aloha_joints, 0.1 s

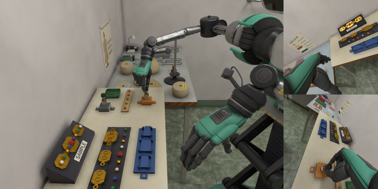R joints 109 89 -108 99 -63 57 130, 466 -399 902, -1 0 -100, 65 76 -1, 6, tips 15 32 124, 15 61 125, 7 45 63, -10 43 56, -22 42 51. L joints 57 55 -38 133 51 -98 55, 458 180 992, 0 0 -100, -100 0 0, 96, tips 15 12 123, 21 -106 124, 4 -106 125, -12 -107 122, -28 -104 102. Torso joints 227. Base. Camera 696 551 1388, -19 -86 -47, -97 24 -5
[1.003, 0.965, -0.658, 2.314, 0.882, -1.708, 0.963, 1.00, 0.015, 0.012, 0.123, 0.021, -0.106, 0.124, 0.004, -0.106, 0.125, -0.012, -0.107, 0.122, -0.028, -0.104, 0.102, 1.906, 1.555, -1.890, 1.721, -1.103, 0.988, 2.272, 0.07, 0.015, 0.032, 0.124, 0.015, 0.061, 0.125, 0.007, 0.045, 0.063, -0.010, 0.043, 0.056, -0.022, 0.042, 0.051, 0.227, 0.000, 0.000, 0.000]

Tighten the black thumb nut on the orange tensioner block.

[1.001, 0.969, -0.656, 2.317, 0.883, -1.706, 0.963, 1.00, 0.015, 0.012, 0.123, 0.021, -0.106, 0.124, 0.004, -0.106, 0.125, -0.012, -0.107, 0.122, -0.028, -0.104, 0.102, 1.907, 1.559, -1.890, 1.726, -1.103, 0.987, 2.269, 0.00, 0.020, 0.045, 0.120, 0.018, 0.049, 0.120, 0.007, 0.045, 0.063, -0.011, 0.042, 0.056, -0.022, 0.042, 0.050, 0.227, 0.000, 0.000, 0.000]
